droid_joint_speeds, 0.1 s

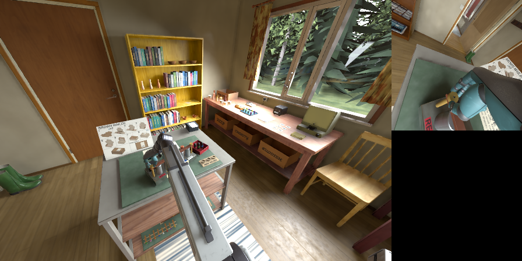R joints 14 97 116 32 -79 -63, 689 -52 163, 0 -1 -100, 68 73 0, 17, tips 14 31 122, 25 63 123, 6 62 122, -8 30 73, -17 31 63. Torso joints 588. Base. Camera 25 114 797, 67 -54 -51, -63 -78 0

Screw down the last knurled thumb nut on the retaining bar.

[-0.29, 0.04, -0.154, -1.15, 0.86, 2.31, 0.98, 0.000, 0.000, 0.000, 0.000, 0.000, 0.000, 0.000, 0.000, 0.000, 0.000, -0.003, -0.012, 0.002, 0.000, -0.014, 0.000, 0.000, 0.000, 0.00]
